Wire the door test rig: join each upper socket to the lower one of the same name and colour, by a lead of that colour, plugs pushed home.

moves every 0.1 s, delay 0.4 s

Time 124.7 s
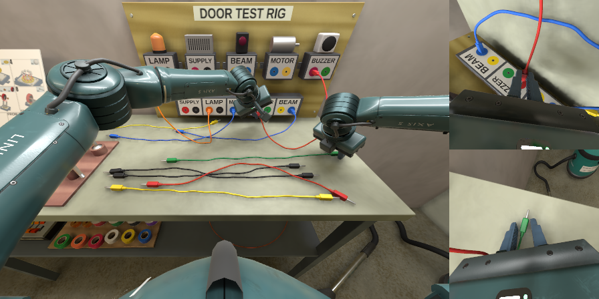C541 R590585342550582529550500414027e617520278 L534569383541571557413550501011e450524308 E500540

hold
hold
hold
hold
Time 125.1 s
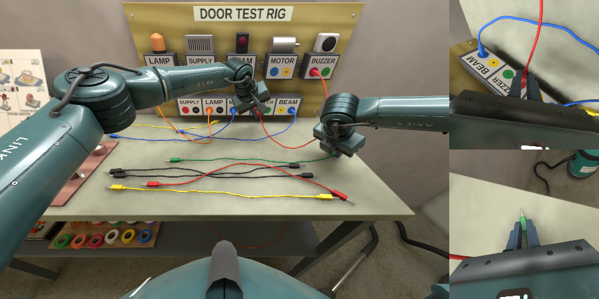C541 R590585342550582529550500414012e617520278 L533568382544577547413550500011e450526308 E500540

L500501503
L500501505501500500500
L500501506
L500501507
L500500510
L501500511
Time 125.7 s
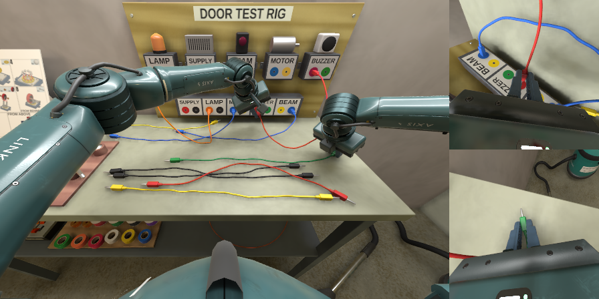C541 R590585342550582529550500414011e617521278 L533568382544577546413550500011e451526309 E500540

L501501508501500500500
hold
hold
hold
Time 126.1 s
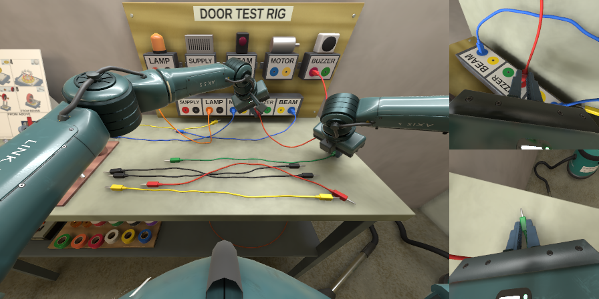C541 R590585342550582529550500414011e617520278 L533568385544576547413550500011e453528309 E500540

L500501506
L500501510502499500500
L501502512504498500500
L501502514506498500500
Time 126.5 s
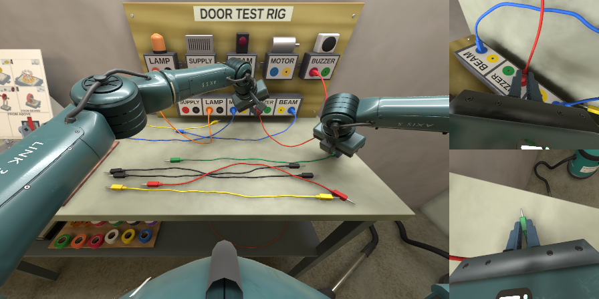C541 R590585342550582529550500414011e617521278 L533568386544576547413550501011e455529309 E500540

L501502515506498499500
L501502516
L500501517501500499500
L500501517497502499500
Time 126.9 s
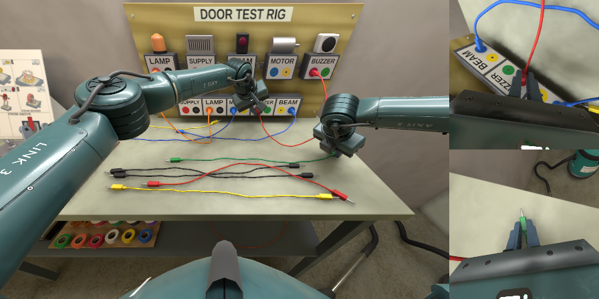C541 R590585343550581530550501414011e617521278 L534568388543576548413550500011e456529309 E500540

L500501516
L501502515
L501502516506497499500
L501503517508496499500
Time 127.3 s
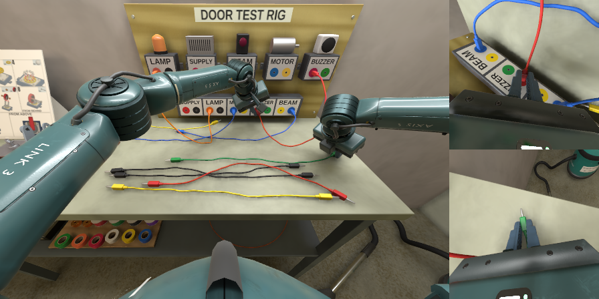C541 R590585343550582529550500414011e617521279 L534568389543576548413549501011e458530309 E500540

L501503517508497498500
hold
hold
R501499502 L500501508503499499500
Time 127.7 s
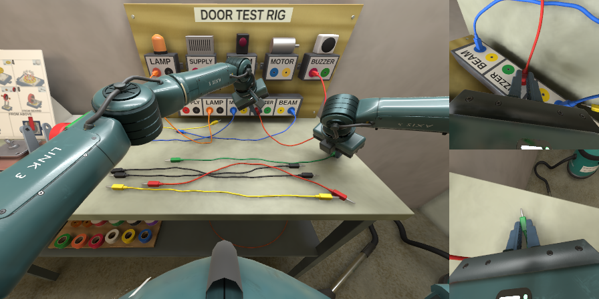C541 R590585343550582529550500414011e617521279 L534568389544578544413549500011e461531308 E500540

R500493501 L499500501501499499513
R498483501500497500500 L499499500500500499500
R497475501500494500500
R498471503500491500500 L501499499
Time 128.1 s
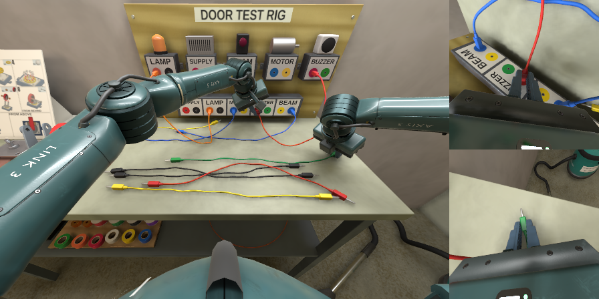C541 R590585343550582529550500414011e617521279 L534568389544577547413549501011e459531309 E500540

R498471505500489500500 L500499499
R499471506500488500500 L495492494
R499470506500488500500 L489485488500498501500
R499470507500488500500e502491490 L484485482501492503500e476471496
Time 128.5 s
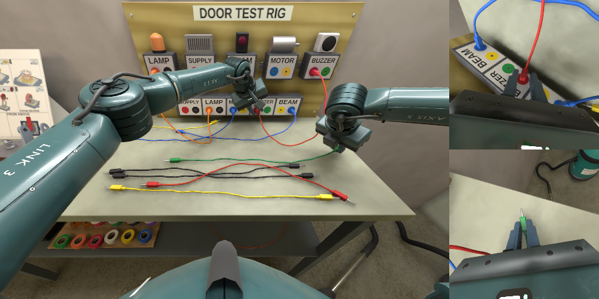C541 R589578342548582531554500416011e618519276 L533568388545577546413550501024e457530308 E500540

R499471508500488500500 L483490478501487504500
R499471508500488500500 L483494477500483505500
R500471508500488500500 L484497479500482506500
R500471509500488500500 L485499480500482506500
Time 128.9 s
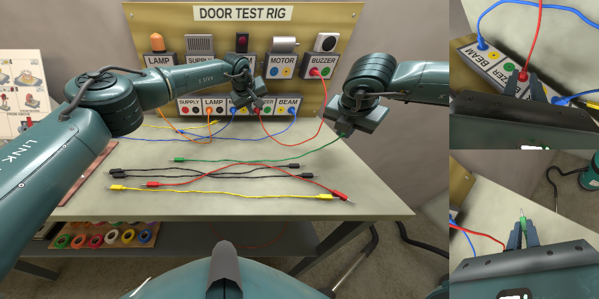C541 R589565345542582539568500427011e620516271 L531565386544577547413550500024e452526308 E500540

R499471510500488500500 L485500480499481506500
R499471510500488500500 L485500480499481506500
R499472511501488500500 L486500479498482506500
R499473513501488500500 L486501479498482506500
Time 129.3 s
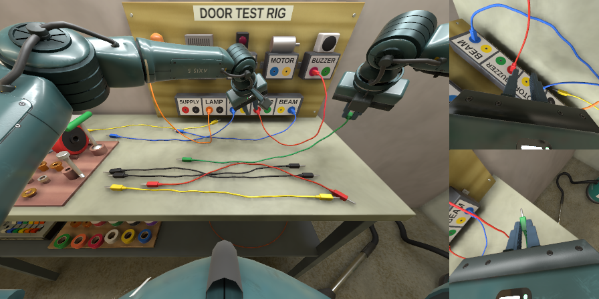C541 R588552348534582546580500440011e620513268 L524561376526578556412543480024e446513305 E500540

R499474515500488500500 L485502479498482506500
R499476518500488500500 L485501480497482505500
R499481522500488500500e491491508 L486501480497482505500
R499490525501489500500 L486501480497481505500
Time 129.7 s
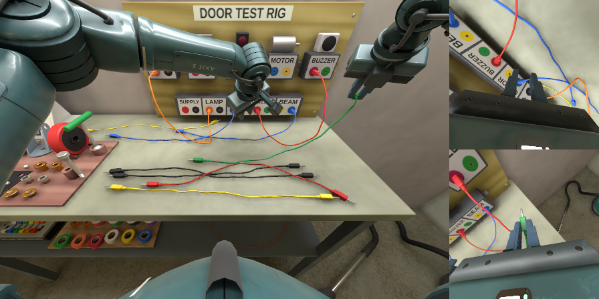C541 R588540353525582552590500456011e620511267 L517561367503580559418536456024e449505301 E500540

R499498527501489500500 L486501479496481505500
R499504526500489500500 L486501479495482505500
R498506524500490500500 L486502480496482505500
R499507521501491500500 L485501480496482504500
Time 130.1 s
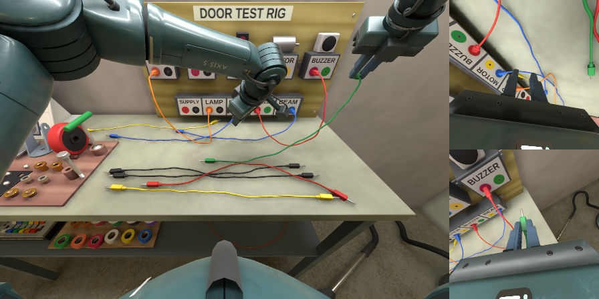C541 R588530359517582555596500471011e617508270 L511562359483582555429529436024e454501298 E500540

R500507518501492500500 L485501480495482504500
R500507515500494500500 L486501480495482504500e505500498
R499507513500496500500 L486502479495482503500e504500499
R500506511500497500500 L485502480495482502500
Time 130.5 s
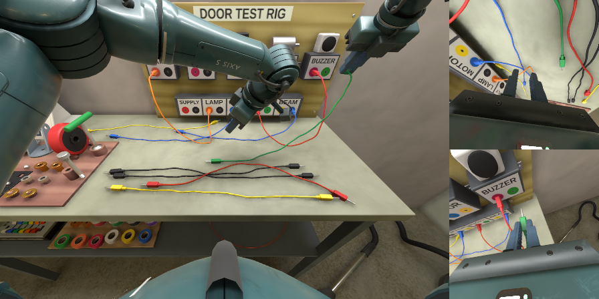C541 R587530372506582557599500489011e613509276 L504563349461582541450519415024e459501296 E500540

R500505508 L486503480494482502500
R499504506 L487508481494482502500
R500503504 L489512484494482502500
R500501502 L493513490496487501500
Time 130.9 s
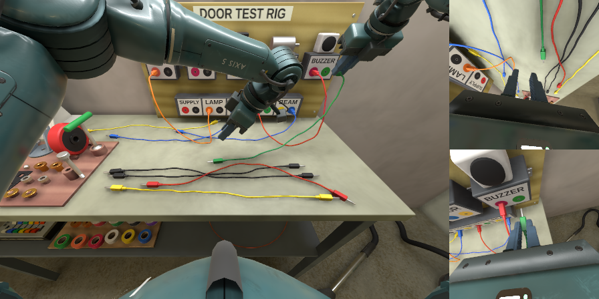C541 R587533379501582557600500498011e611511280 L498563340448583523475511404024e460501296 E500540

L498512496498493501500
L500508499
L500503500
hold
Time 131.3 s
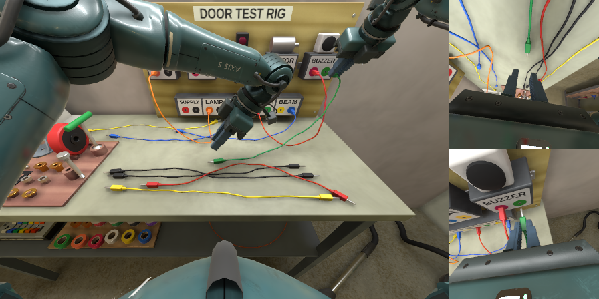C541 R587535382500582557600500500011e610512282 L493567332443582501502502400024e459503298 E500540

hold
hold
hold
hold
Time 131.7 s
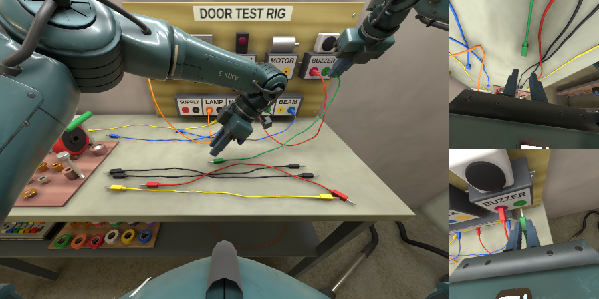C541 R587535382500582557600500500011e610512282 L492570331442582496508500400024e460505299 E500540

R500500499
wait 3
R500500503500499500500
R500500506
R500501507
R500500507
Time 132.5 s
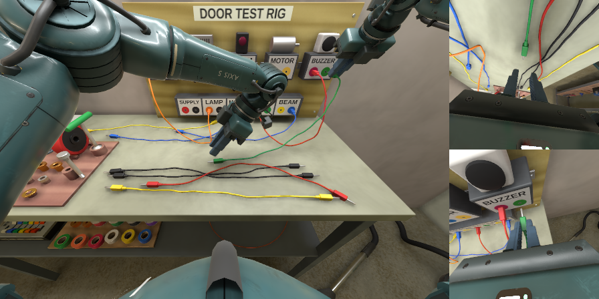C541 R587535382500582557600500500011e610512282 L492570331443582496508500400024e459505299 E500540

R500500509
R500501511
R500500508501500500500
hold
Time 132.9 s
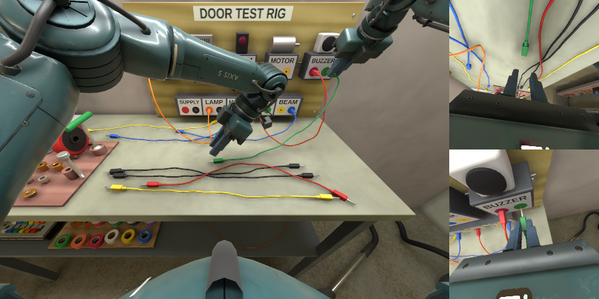C541 R587536384499582557600500501011e608512283 L492570331443582496508500400024e459505299 E500540

hold
hold
hold
hold
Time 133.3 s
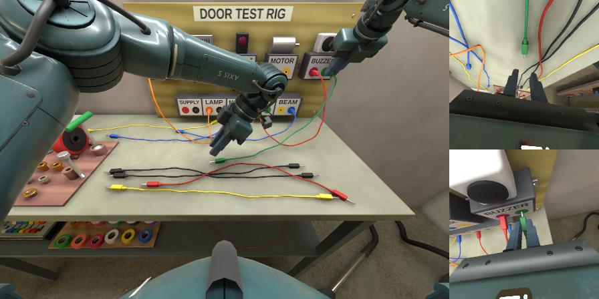C541 R587536387499582557600500501011e606512286 L492570331443582496508500400024e459505299 E500540

hold
R500501506502500500500 L506507503500501500500
R500502510503500500500 L512513506500502500500
R500502513505500500500 L513519507499503500500
R500503513506499499500 L512521506500504499500
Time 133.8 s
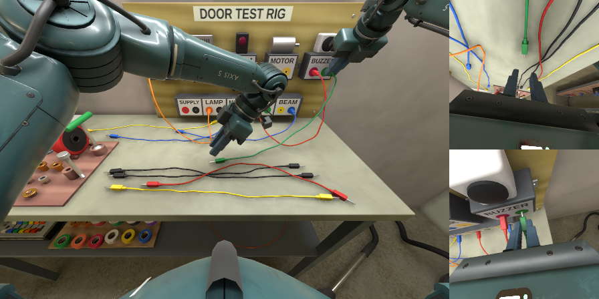C541 R587536387499582557600500501011e606512286 L492570331442582496508500400024e459505299 E500540

R500503513 L508520504500503499500
R501503513 L504518504500502500500
R500502513500501500500 L501514503
R500501512496501500500 L501510502
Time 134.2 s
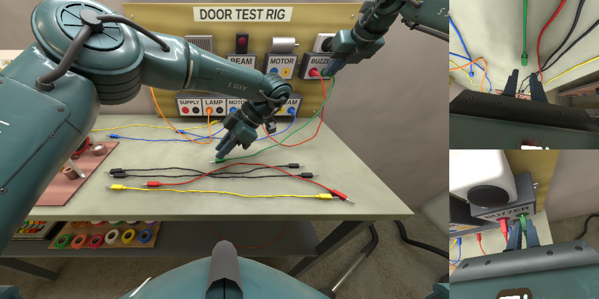C541 R587536389499580560600500501011e605513287 L496576333442582497504500400024e464510301 E500540

R500502512497500500500
R500503513 L500503502
R500504514506500500500
R500504515508500500500 L500502502499500500476
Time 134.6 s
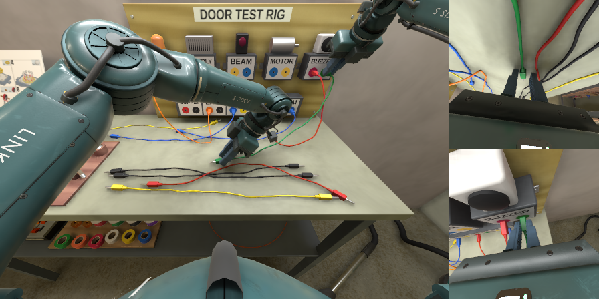C541 R587536390499581559600500501011e604513288 L498582334443582499502500400024e466514302 E500540

R500504515507500500500
hold
hold
hold
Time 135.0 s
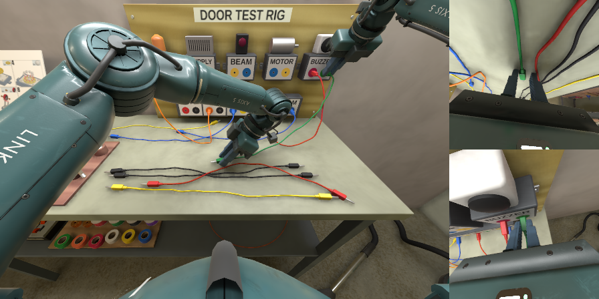C541 R587536391499582557600500502011e602512290 L498583334443582499502501400024e466515303 E500540

hold
hold
hold
L500503504
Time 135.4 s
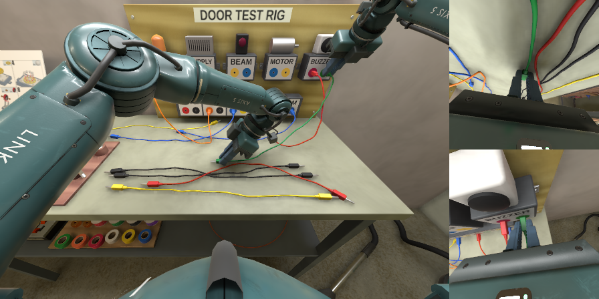C541 R587536391499582557600500502011e603513290 L498583334443582499502500400011e466515303 E500540

L500504506
L499505505
hold
hold
R500502507503501500500 L500499504500501500500
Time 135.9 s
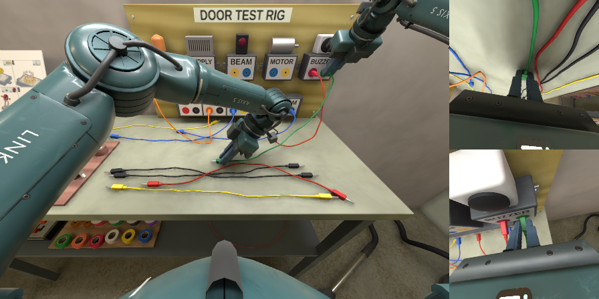C540 R587536391499582557600500502011e603513290 L498583335443582499502500400011e466515303 E500540

R500500501501501500513 L501494504500503500500
R500500500500501500500 L501490502500507500500
L502490501500511500500
R500500500501500500500 L502490501500513500500e498487495
R500498499 L502491502500513500500e498487495
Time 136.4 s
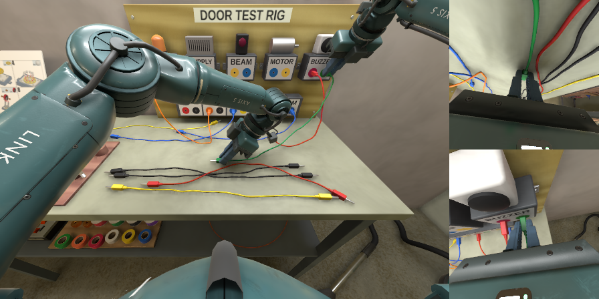C540 R587536391499582557600500502011e603513289 L498583335443582499502500400011e466515302 E500540

R500492494 L502492503500513500500
R499486487500501500500 L502492503499513500500
R496490477500506500500e511490484 L502492504500513500500
R492498469500511500500e514490479 L502493505500513499500
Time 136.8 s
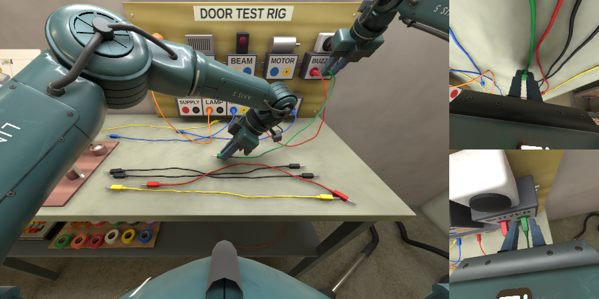C541 R587536390500582557600500501024e604512288 L499578335443582508487500401011e466510300 E500540

R490506468500515500500 L503494506500513499500
R490512470499517500500 L503495507500513500500
R489515472499518500500 L502495508500513500500
R489517472500518500500 L502495508500513500500
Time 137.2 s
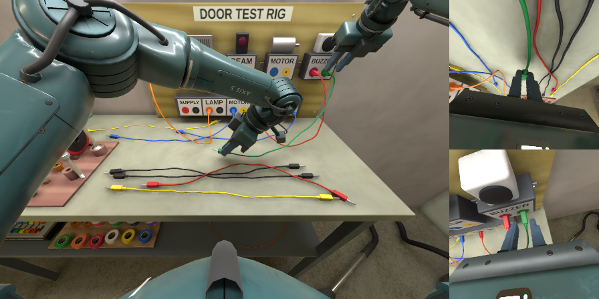C541 R586532384502582558600500497024e606510284 L500575336446582519467500406011e464506298 E500540

R489518472500518500500 L502496507500513500500
R490518473499518500500 L503497508500513500500
R489517473499518500500 L502497507500512500500
R488517473500517501500 L502497506500510500500
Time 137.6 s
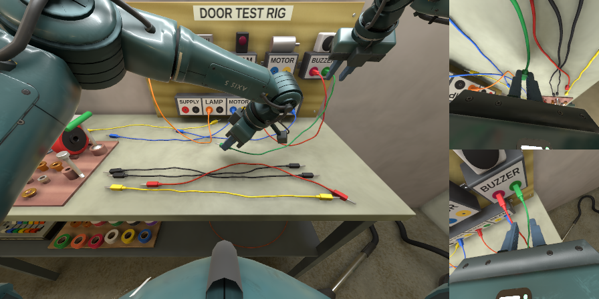C541 R581536371516582555596500473024e611507277 L501572339451582529449500414011e461504298 E500540

R490516475500516501500 L501498504
R491515478500515500500
R493512483499510500500 L500500500500500500500
R495507489499505500500
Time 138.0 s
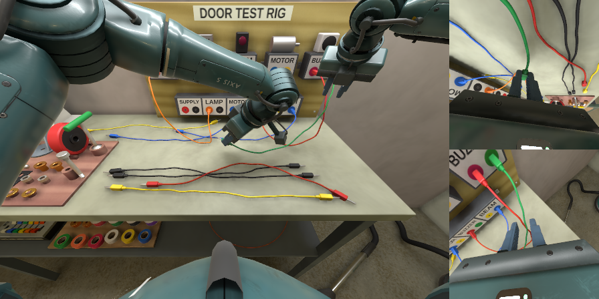C541 R577543358530582549586500449024e611506276 L502571343457582538433500425011e458502298 E500540

R498503495
hold
R500501500
hold
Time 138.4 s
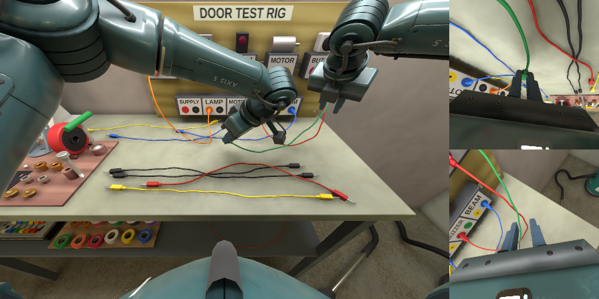C541 R573550349539582542574500432024e609505277 L502570344459582540430500428011e457502298 E500540

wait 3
L500499498
hold
L500499499
hold
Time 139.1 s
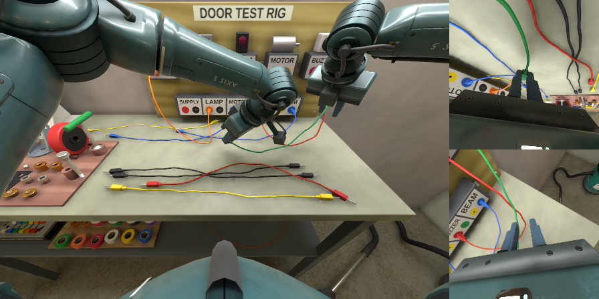C541 R572551347540582541573500431024e609505277 L502570343459582540430500428011e457502298 E500540

hold
B500499500
B500494500
B501487500
B502482500
B502484500
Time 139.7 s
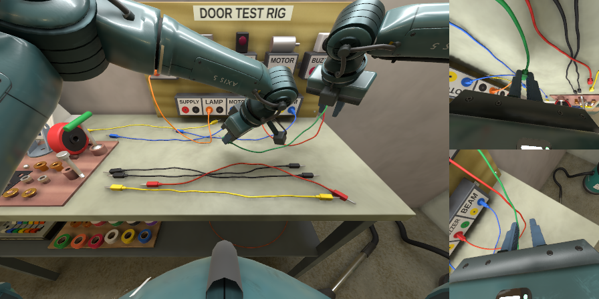C541 R572551347540582541573500431024e609505277 L502570343459582540430500428011e457501297 E500540

B501492500
hold
hold
hold
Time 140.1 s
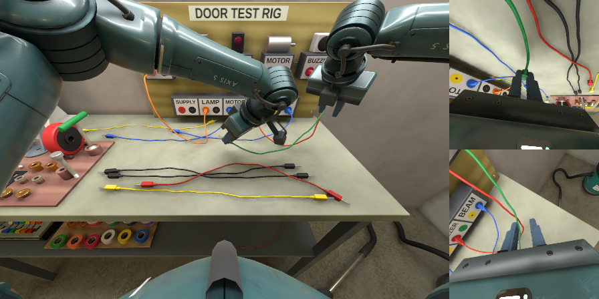C541 R572551347540582541573500431024e609505277 L502570343459582540430500428011e457501297 E500540

hold
hold
R504498492
R508496482
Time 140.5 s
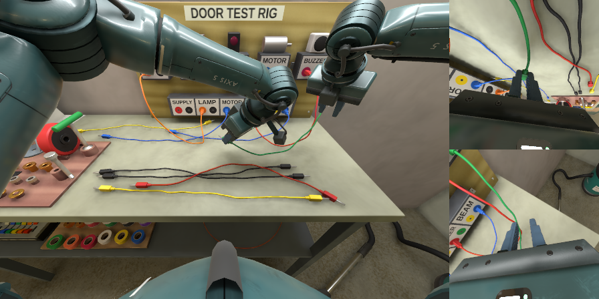C541 R572550347540582541573500431024e609505277 L502570343459582540430500428011e457501297 E500540

R514493472500501500500
R517491464500502500500
R519490460
R520490459500501500500 L502499500
